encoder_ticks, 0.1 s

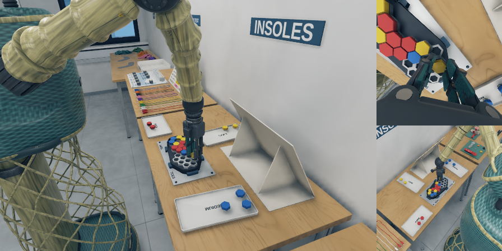R joints 122 37 21 119 -85 -38 35, 607 -277 79, -1 -1 -100, 48 -88 0, 29. Torso joints 807. Base. Camera 329 -1034 641, 28 84 -47, 94 -34 -4
3436,2466,2290,3400,1085,1615,2442,29,807,0,0,2048

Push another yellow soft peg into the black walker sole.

3430,2463,2288,3398,1077,1623,2449,18,807,0,0,2048
